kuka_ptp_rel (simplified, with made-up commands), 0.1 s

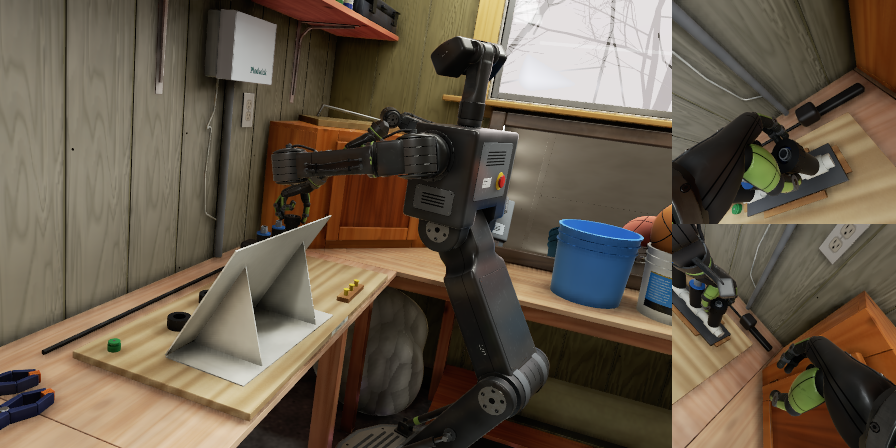R joints 86 57 -73 105 82 -68 15, 518 -207 330, 0 0 -100, 83 56 0, 35, tips 15 22 124, 24 72 126, 6 72 126, -10 40 66, -22 39 60. L joints 76 22 -88 97 39 -91 98, 536 65 181, 1 -2 -100, -92 -38 0, 56, tips 16 -11 125, 24 -82 125, 7 -82 125, -9 -40 65, -21 -39 59. Torso joints 456. Base. Camera -572 1315 584, 58 -78 -24, -78 -62 12

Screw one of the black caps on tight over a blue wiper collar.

R: PTP_REL {A1 0.13, A2 -0.03, A3 0.05, A4 -0.02, A5 0.10, A6 -0.14, A7 0.00}
R: GRIP(34.4)
L: PTP_REL {A1 0.72, A2 -3.65, A3 -0.22, A4 -5.26, A5 2.74, A6 -5.15, A7 9.04}
L: GRIP(56.7)
SET_torso({t1 -1.2})
